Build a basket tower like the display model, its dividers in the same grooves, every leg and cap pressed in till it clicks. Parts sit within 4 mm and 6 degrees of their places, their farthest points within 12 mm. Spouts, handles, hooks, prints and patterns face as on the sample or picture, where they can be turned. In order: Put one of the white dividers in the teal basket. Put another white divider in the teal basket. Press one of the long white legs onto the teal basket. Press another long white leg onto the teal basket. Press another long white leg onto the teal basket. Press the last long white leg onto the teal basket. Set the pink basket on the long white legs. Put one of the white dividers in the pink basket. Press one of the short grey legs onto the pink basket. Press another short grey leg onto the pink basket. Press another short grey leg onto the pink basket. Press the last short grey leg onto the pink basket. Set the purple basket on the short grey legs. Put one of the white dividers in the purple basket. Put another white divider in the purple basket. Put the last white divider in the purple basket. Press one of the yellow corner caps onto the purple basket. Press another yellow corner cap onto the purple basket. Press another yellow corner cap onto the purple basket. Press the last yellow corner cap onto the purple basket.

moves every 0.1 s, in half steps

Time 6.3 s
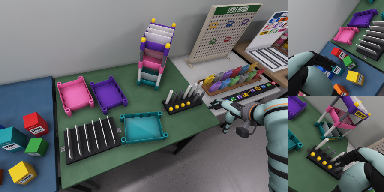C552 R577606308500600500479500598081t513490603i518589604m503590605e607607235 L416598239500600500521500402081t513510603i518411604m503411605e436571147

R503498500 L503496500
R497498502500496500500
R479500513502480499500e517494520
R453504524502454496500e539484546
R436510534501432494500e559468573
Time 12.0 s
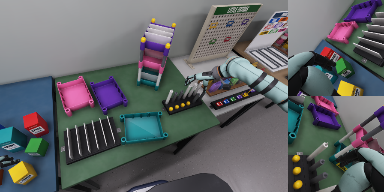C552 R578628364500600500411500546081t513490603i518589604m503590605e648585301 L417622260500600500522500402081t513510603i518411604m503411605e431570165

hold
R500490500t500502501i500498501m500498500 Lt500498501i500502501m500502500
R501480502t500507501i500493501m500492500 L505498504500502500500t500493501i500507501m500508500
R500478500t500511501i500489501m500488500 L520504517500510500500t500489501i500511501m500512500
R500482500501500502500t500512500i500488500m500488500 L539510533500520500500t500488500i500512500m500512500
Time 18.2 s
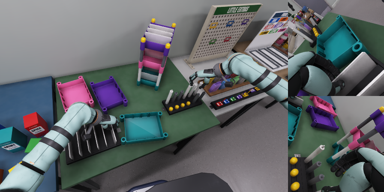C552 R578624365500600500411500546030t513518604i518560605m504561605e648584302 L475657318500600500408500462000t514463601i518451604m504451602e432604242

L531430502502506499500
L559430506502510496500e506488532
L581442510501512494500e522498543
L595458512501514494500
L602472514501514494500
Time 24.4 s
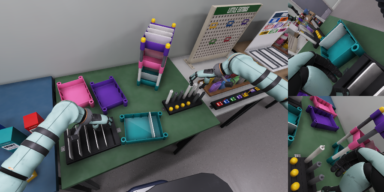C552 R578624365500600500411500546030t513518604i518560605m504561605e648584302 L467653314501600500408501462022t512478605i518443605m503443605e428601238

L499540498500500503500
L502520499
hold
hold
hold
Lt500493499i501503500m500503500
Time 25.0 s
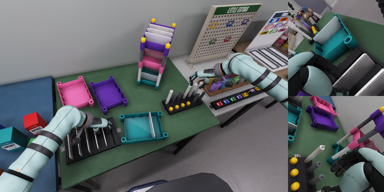C552 R578624365500600500411500546030t513518604i518560605m504561605e648584302 L467659314500600500408500462022t512478605i518443605m503443605e430604238

Lt502488497i501506499m500506498
Lt502488497
Lt502489496i500506498m500506497
Lt502489495i499506498m500505497
Lt502490495i499506498m501505497
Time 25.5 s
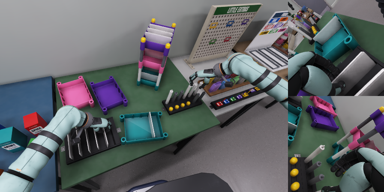C552 R578624365500600500411500546030t513518604i518560605m504561605e648584302 L467659315500600500408500462001t514464601i519451604m503450602e430604238

Lt502490495i499506498m501505497
Lt501490495m501505497
hold
hold
L502474499
L507450500502502499500
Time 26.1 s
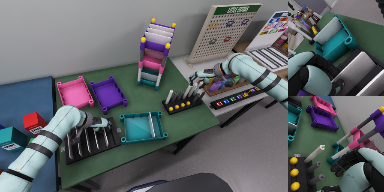C552 R578624365500600500411500546030t513518604i518560605m504561605e648584302 L467657315500600500408500462000t515463600i518451604m504451601e429603238

L531440505501510494500
L558440512500518490500
L579450516502522489500
L590462518502524486500
L596472519501526484500e545518559
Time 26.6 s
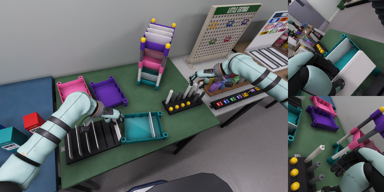C552 R578624365500600500411500546030t513518604i518560605m504561605e648584302 L484644319509600501403509477000t515462600i518451604m504452601e432600247

L593482519499526486500
L579498516500520490500
L563512511501514492500
L534524505501508494500
L510528500
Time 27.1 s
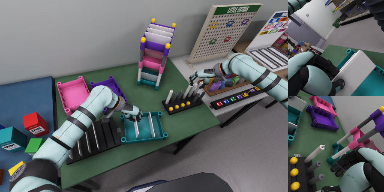C552 R578624365500600500411500546030t513518604i518560605m504561605e648584302 L503645323518598498402518494000t515462600i518451604m504452601e443605258

L500518497
hold
hold
hold
L496498498497506492500
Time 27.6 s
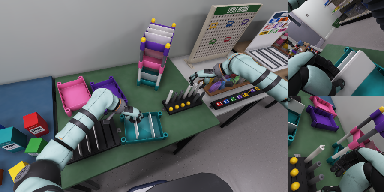C552 R578624365500600500411500546030t513518604i518560605m504561605e648584302 L503648323519598498402518495000t515462600i518451604m504452601e444606258

L492502499494512485500
L493504500496508488500
L497506500
L499512496
L499518496
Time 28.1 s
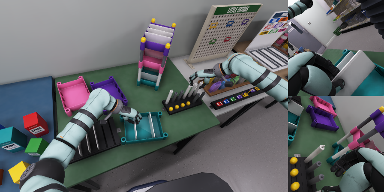C552 R578624365500600500411500546030t513518604i518560605m504561605e648584302 L502651323525597495403525499000t515462600i518451604m504452601e446607259

L500522497
L500526500
L499526498
L500522497
L500516497
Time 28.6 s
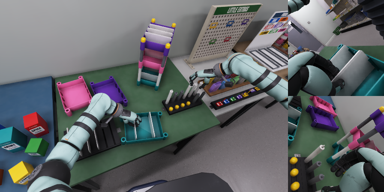C552 R578624365500600500411500546030t513518604i518560605m504561605e648584302 L502658323525597495403525499000t515462600i518451604m504452601e449610259

L499512498
hold
hold
hold
Ri500501500 Lt500495498i500503499m500502499
L500494497t500499500i500501500m500501500
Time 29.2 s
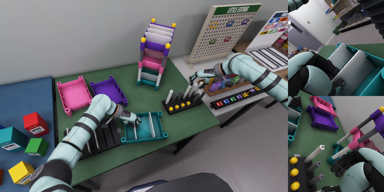C552 R578624365500600500411500546030t513518604i518561605m504561605e648584302 L502659323525597495403525499000t515463600i518450604m504451601e450610259

Lt500501500i500499500m500499500
Lt500502500i500498500m500498500
L499496498t500502500i500498500m500497500
R496498498 Li500498500m500498500
R474500499 Lm500499500
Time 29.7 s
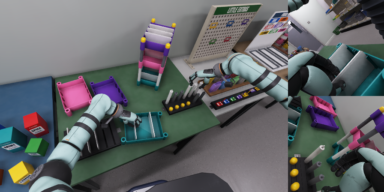C552 R577624365500600500411500546031t513518604i518561605m504561605e648584302 L502659323525597495403525499005t515465601i518447604m504449601e450610259

R447504499 L500492497t499507502i500498501m500498502
R421508501 L499472498t498510503i500497501m499497503
R407508501 L495450496498498501500t498510503m499496503
R408514500500502500500 L477438489501490504500t498507502
R420526499 L457434479502482506500t499504501i500499500m500498501
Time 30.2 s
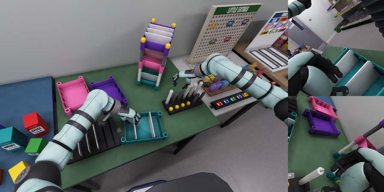C552 R555628365500600499411500546031t513518604i518561605m504561605e634587309 L499648322523597496403522493018t513476604i518445605m503445605e444607257

R450542497 L436446470502476509500t499503501
R480552497 L420464465500472510500
R495548496 L413478462500470510500m500499500
R500534497 L413486462499470513500
R503518498 L411492463499470513500
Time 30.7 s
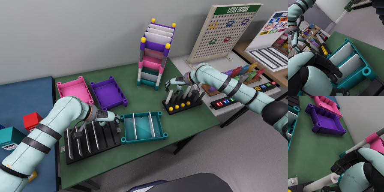C552 R550640365500600500411500546031t513518604i518561605m504561605e627594309 L476641312512599502406512467022t512478605i518444605m504443605e428600239

L410494465498470511500
L411496463497470512500
L413496462497472512500
L421494466497476510500e482474449
L433494472496480508500
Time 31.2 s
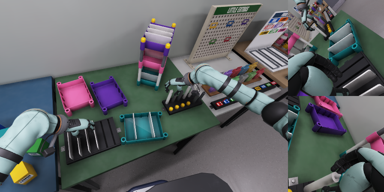C552 R550641365500600500411500546031t513518604i518561605m504561605e627594308 L452640303502600501418503443022t512478605i518444605m504443605e419591221

R502498499 L450494479498486507500
L468492486498492504500
L484494492
hold
hold
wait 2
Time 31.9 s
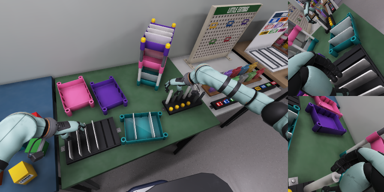C552 R550641365500600500411500546031t513518604i518561605m504561605e627594308 L445640300500600500421500439022t512478605i518444605m504443605e418587216

hold
L504496499
hold
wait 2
Rt501511501i501493501m500493502
Rt502518498i501486497m500487495
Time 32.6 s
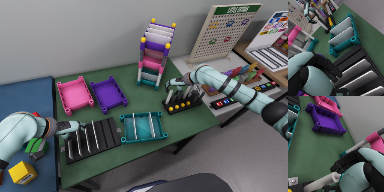C552 R550641365500600500411500546024t513522605i518559606m504558606e627594308 L446640300500600500421500439022t512478605i518444605m504443605e418587216

Rt503523494i500486497m500487495
Rt504525491i499486496m500487494
Rt504525488i499487495m501488493
Rt503525486
Rt501525486
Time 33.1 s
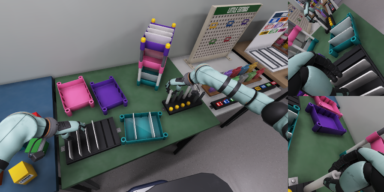C552 R550641365500600500411500546008t518531603i520553605m504551602e627594308 L446640300500600500421500439022t512478605i518444605m504443605e418587216

hold
Rt499525487
Rm499490494
hold
hold
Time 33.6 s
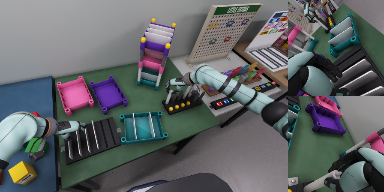C552 R550641365500600500411500546007t516532603i520553605m503550602e627594308 L446640300500600500421500439022t512478605i518444605m504443605e418587216

R500472497
R497446492
R479438475
R457440455
R441450439501500502500
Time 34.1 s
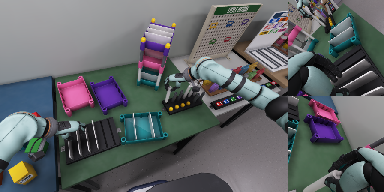C552 R543627358500600500411500547007t516532603i520554605m502550602e628589311 L446640300500600500421500439022t512478605i518444605m504443605e418587216

R434462430
R431472426500498503500
R428480426501498504500
R428484426
R430488425501500502500
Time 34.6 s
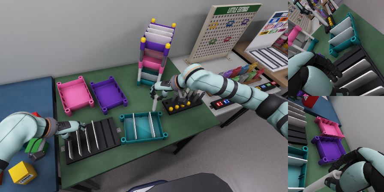C552 R524622338498600502411497546007t516532603i520554605m502550602e619590313 L446640300500600500421500439022t512478605i518444605m504443605e418587216

R428490426501500504500
R428494426
R430498425
R430500425501500502500
R428504426502500503500
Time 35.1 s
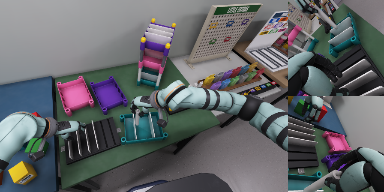C552 R506622319496600502411495546007t516532603i520554605m502550602e601593313 L446640300500600500421500439022t512478605i518444605m504443605e418587217

R432508428501498504500
R443514440
R459520454501500502500
R478526474
R495528489
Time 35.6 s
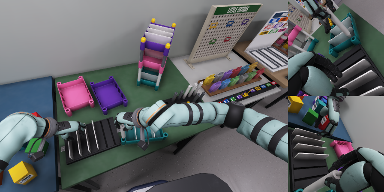C552 R491628305494600503411494546007t516532603i520554605m502550602e587598308 L445640300500600500421500439022t512478605i518444605m504443605e418587217

R502516496
hold
R503498500
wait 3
R503496500
hold
R504496499
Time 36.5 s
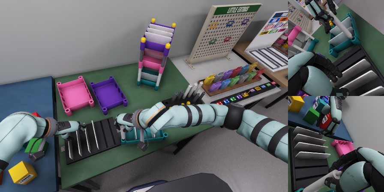C552 R491630305494600503411493546007t516532603i520554605m502550602e587599307 L446640300500600500421500439022t512478605i518444605m504443605e418587217

hold
hold
hold
R504502499498500504500
R504508499496500505500
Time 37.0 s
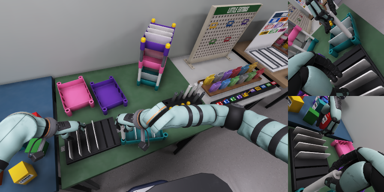C552 R492630305493600502411492546007t516532603i520554605m502550602e588600307 L445640300500600500421500439022t512478605i518444605m504443605e418587217

R504510499
R503512498498500501500
R503514498
R502514499
R502514499
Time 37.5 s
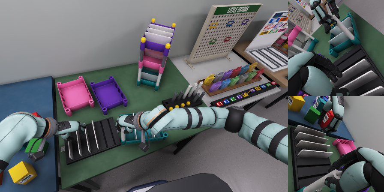C552 R492634305492600501411492546007t516532602i520554605m502550601e589602306 L446640300500600500421500439022t512478605i518444605m504443605e418587217

R503514498
R502514499
R502516499
R503518498
R503518500i498487496
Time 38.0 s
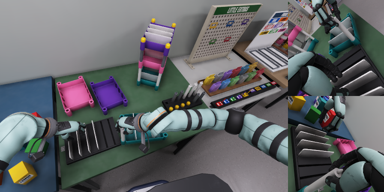C552 R492636305491600501412491546005t517534601i521556605m502549601e590603305 L446640300500600500421500439022t512478605i518444605m504443605e418587217

R503516500
R503516500
Rm501491495
hold
hold
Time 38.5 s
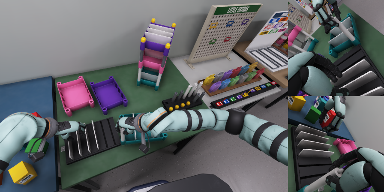C552 R492636305491600501412491546004t517535601i521556605m502548600e590603305 L446640300500600500421500439022t512478605i518444605m504443605e418587217

hold
hold
R501502502t500511495i499493498m501496498
R501492502t500499500i500499500m500500501
R501492502i500501500m500502500
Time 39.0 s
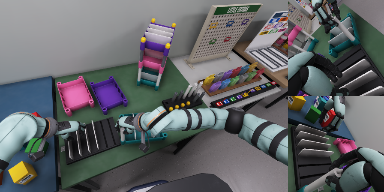C552 R492636305492600501412492546006t517534601i521557605m501548600e590603305 L445640300500600500421500439022t512478605i518444605m504443605e418587217

Rt500498500i500501500m500502500
R502494496i500502500m500503500
R502488496t499498500i500502500m499503500
R502466496t498489502i499505500m499510503
R506446501t497487503i498504500m500513504
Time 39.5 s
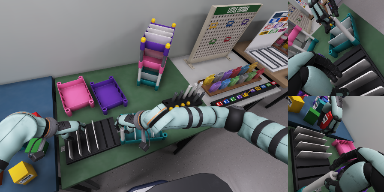C552 R492631305492600501412492546018t516528602i521562605m500555602e589601306 L446640300500600500421500439022t512478605i518444605m504443605e418587217

R521438515500502500500t497488503i497502500m503514505
R541438529i498499500m502505503
R561450547499504498500t498496501i498498500m502499501
R577466558500504497500t499498500
R584478565500504497500
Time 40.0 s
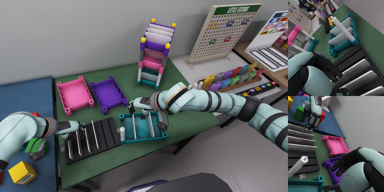C552 R507618317493600501413493549031t513518605i518561605m503562605e600594312 L446640300500600500421500439022t512478605i518444605m504443605e418587217

R586484566499504498500
R584488565500504497500
R584492565499504496500
R584496565499506496500
R584498565500506497500e562492487
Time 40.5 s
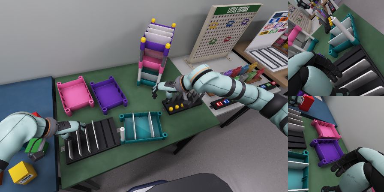C552 R529616336495600501415495552031t513518604i518561605m503561605e621589313 L446640300500600500421500439022t512478605i518444605m504443605e418587216

R586500566500506497500
R586504566500506497500
R584506565499504498500
R584506565499504498500
R584510565500506497500
